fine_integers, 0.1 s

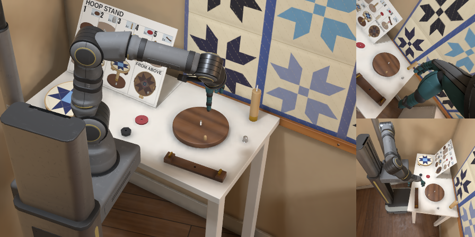R 233 -312 334, 0 0 -100, 100 0 0, 74, tips 13 -5 104, 20 80 106, 5 83 105. Base. Camera -1040 -696 1425, 70 27 -66, 37 -93 1
23328,-31206,33360,22225,22204,32,7373,1283,-481,10428,1966,7976,10570,545,8328,10530,0,0,0

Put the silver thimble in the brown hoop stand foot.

27734,-32442,28150,22413,22004,40,5204,1283,819,10428,1966,6976,10570,545,7128,10531,-1,0,0
